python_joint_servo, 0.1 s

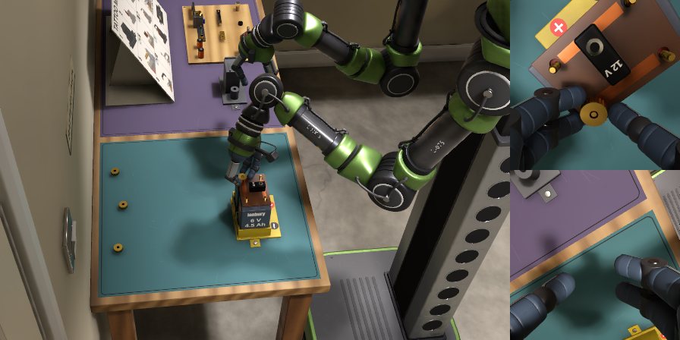R joints 2 -9 135 -16 -89 -160, 422 -261 172, 0 0 -100, -90 44 0, 30, tips 0 -24 146, 12 23 147, -12 23 146. L joints -36 11 104 -40 -104 -113, 484 14 127, -1 -1 -100, 70 71 -1, 17, tips 0 19 145, 12 -15 146, -12 -16 146. Torso joints 709. Base. Camera 677 1080 1365, -14 -65 -75, -99 14 6
right.servo_j([0.030, -0.156, 2.359, -0.272, -1.553, -2.801])
right.gripper.move(0.030)
right.move_thumb(0.000, -0.024, 0.146)
right.move_index(0.012, 0.023, 0.147)
right.move_middle(-0.012, 0.023, 0.146)
left.servo_j([-0.622, 0.196, 1.814, -0.699, -1.812, -1.970])
left.gripper.move(0.017)
left.move_thumb(0.000, 0.019, 0.145)
left.move_index(0.012, -0.015, 0.146)
left.move_middle(-0.012, -0.016, 0.146)
torso.move(0.709)
base.move(0.000, 0.000, 0.000)

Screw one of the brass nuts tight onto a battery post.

right.servo_j([0.029, -0.157, 2.361, -0.272, -1.554, -2.801])
right.move_thumb(0.000, -0.025, 0.146)
right.move_middle(-0.012, 0.023, 0.147)
left.servo_j([-0.628, 0.233, 1.765, -0.753, -1.928, -1.822])
left.gripper.move(0.000)
left.move_thumb(0.000, 0.006, 0.140)
left.move_index(0.012, -0.004, 0.142)
left.move_middle(-0.012, -0.005, 0.142)
